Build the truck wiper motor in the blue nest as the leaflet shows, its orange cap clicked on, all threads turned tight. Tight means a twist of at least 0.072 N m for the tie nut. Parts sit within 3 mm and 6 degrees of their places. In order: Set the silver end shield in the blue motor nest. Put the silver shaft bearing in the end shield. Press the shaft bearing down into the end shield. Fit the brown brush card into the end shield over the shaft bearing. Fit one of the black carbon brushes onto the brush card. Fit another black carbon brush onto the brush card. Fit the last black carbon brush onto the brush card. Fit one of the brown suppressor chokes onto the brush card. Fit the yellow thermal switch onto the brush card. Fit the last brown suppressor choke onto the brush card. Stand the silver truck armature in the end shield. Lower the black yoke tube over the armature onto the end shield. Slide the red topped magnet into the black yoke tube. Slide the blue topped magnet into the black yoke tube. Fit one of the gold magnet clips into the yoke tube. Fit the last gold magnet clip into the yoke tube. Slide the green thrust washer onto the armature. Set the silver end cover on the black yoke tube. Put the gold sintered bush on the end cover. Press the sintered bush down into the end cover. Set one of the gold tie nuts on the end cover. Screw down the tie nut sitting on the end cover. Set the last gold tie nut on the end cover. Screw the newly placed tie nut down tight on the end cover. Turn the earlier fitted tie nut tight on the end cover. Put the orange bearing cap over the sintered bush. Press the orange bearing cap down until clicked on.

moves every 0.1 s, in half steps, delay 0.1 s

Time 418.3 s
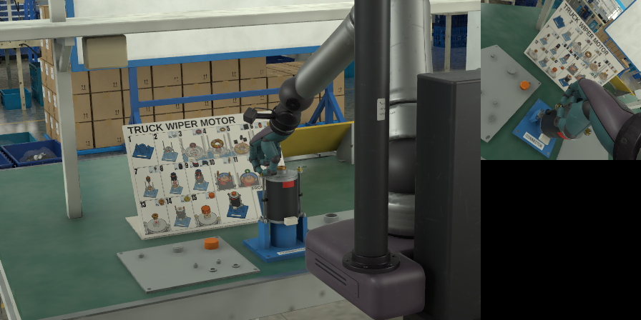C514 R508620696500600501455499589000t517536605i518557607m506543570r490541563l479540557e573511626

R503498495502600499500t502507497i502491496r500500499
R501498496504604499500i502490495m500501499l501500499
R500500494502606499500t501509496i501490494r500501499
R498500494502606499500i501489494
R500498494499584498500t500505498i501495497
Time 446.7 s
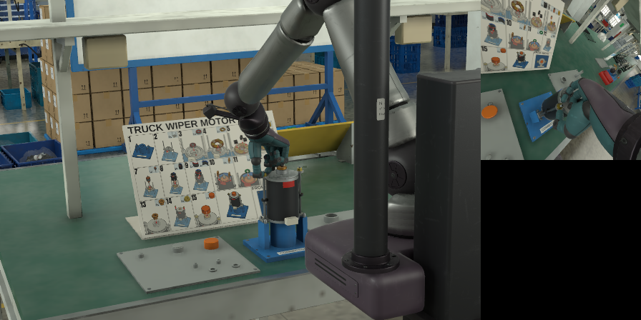C514 R509620695502600502550498586008t517531606i518564608m506543569r490542560l478540555e538512615

R504494499
Rr500500502
Rl501500502
R502498499
Rr500499501
Rl500500501
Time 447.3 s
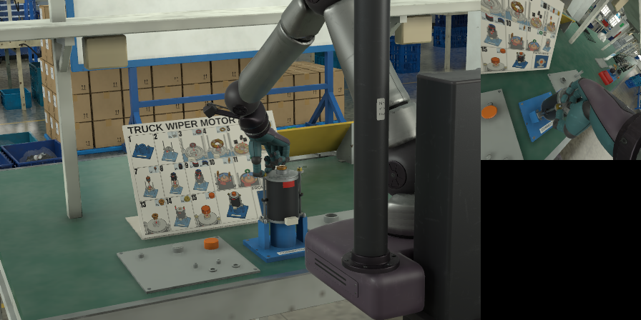C514 R509619695502600502550498586007t517532607i518563608m506543574r490541565l479540558e538512615

Rr500499501
Rl500499501
R502498499501494502500
R502498499501462502500
R502498501500428500500
R504498501500404500500
R504498499500398500500
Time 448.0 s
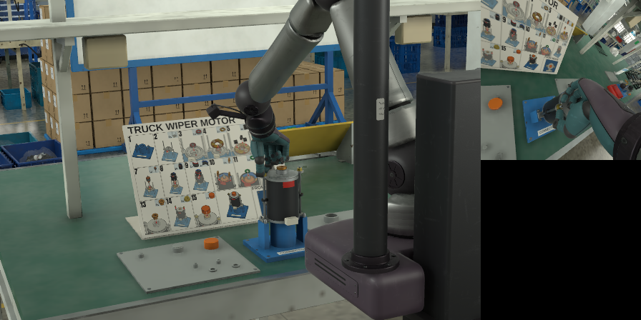C514 R508619696501600502525498597007t517531607i518563608m506543574r490540566l478539560e541510614

R502498499500408500500
R502498499501422502500
R502498501501432502500
R502498501501438502500e596508549
R502498501501440502500e606518556
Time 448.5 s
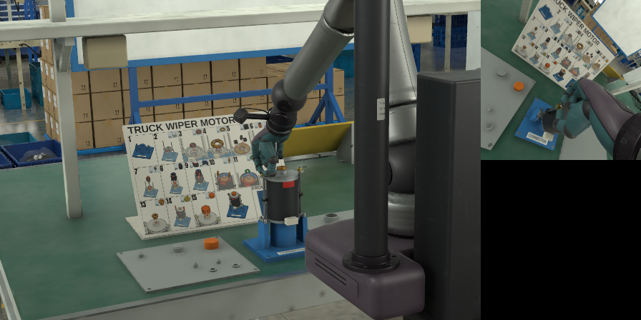C514 R508620696500600501461499592007t517531607i518563608m506543574r490540566l478539560e556507617

R501498502501442502500
R501496502501444502500e619540563
R502496501501458502500
R502498499
hold
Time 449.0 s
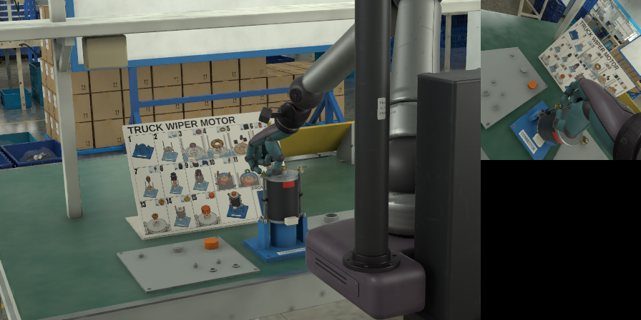C514 R509619696499600502429498570007t517531607i518563608m506543574r490540566l478539560e580513629

R499502498500498500500t500503500i500496500
Rt500505500i500495500
Ri500495500
R501500498i501495500
Rt501497500i501495500
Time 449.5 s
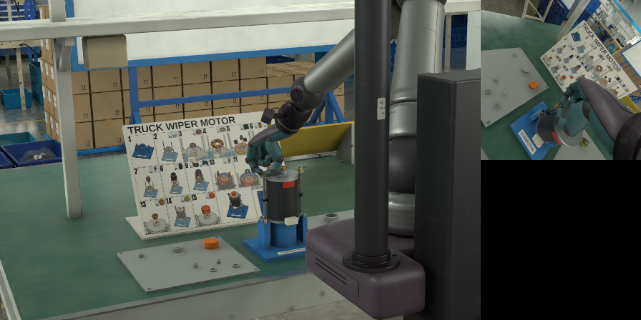C514 R508620696499600502427498569000t517535607i518558608m506543574r490540566l478539560e582514631

Rt501500498i501496498
Rt502513492i503487491m500501498r500500498l501501498
Rt503523484i505479482m500500497r500500497
Rt504526482i507475479m500500497r500500497l501500497
R503500495500504500500m500500497r500500497l500500498
R503500495500510500500t504527480i507473477m500500497r500500497l500500498
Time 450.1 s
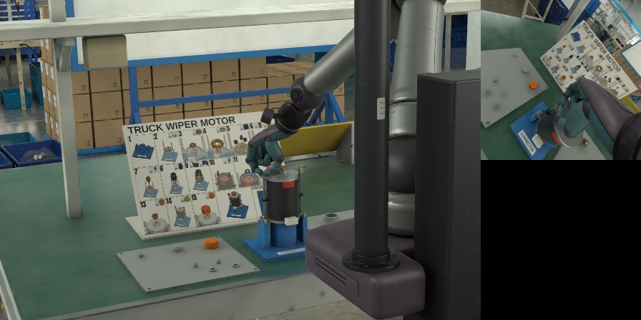C514 R508620697499600502427498569000t518536606i518557608m507543571r490540563l479539557e582514631

R503500495500522500500m500500497r500500497l500500498
R503502495499536498500m500500497r500500497l501501498
R503502497499544498500
R503502497500546500500t505526481m500500497r500501497l500501498
R505502497500548500500
